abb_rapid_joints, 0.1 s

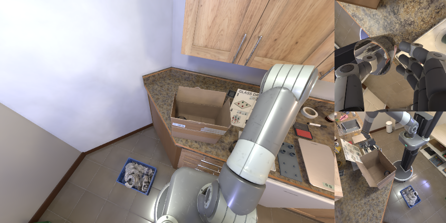R joints 8 47 -30 107 18 63 -25, 457 -210 1048, -19 23 -95, 61 -74 -30, 36, tips 0 -30 176, 30 27 178, 0 29 178, -30 26 178. Torso joints 988. Base. Camera 11 178 1848, 57 17 -81, 29 -96 0
MoveAbsJ [7.9,47.3,-29.6,106.7,17.5,62.5,-24.9], vmax, fine, tool0;
g_MoveTo 35.7;
Set_thumb [0.0,-29.7,176.2];
Set_index [30.3,26.6,177.7];
Set_middle [0.0,29.2,178.1];
Set_ring [-30.3,26.1,178.1];
Set_torso [988.2];
Set_base [0.0,0.0,0.0];

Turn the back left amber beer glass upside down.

MoveAbsJ [7.3,46.4,-29.8,107.9,18.3,60.8,-24.5], vmax, fine, tool0;
Set_thumb [0.0,-30.5,176.1];
Set_index [30.3,27.9,178.3];
Set_middle [0.0,28.4,178.1];
Set_ring [-30.3,27.8,178.6];
Set_base [0.0,0.1,0.0];
